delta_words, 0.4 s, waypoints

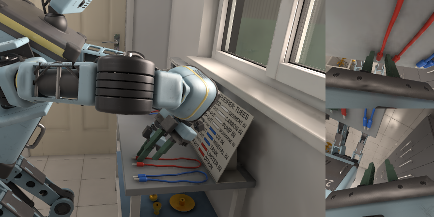R 3 371 652, -58 81 -11, 63 36 -69, 28. L -40 508 851, -50 86 -6, 10 0 -99, 28. Base. Camera 524, 3 35 94, 100 -8 0

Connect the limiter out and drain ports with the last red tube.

R right 0 L down 4 close 28 B500500500
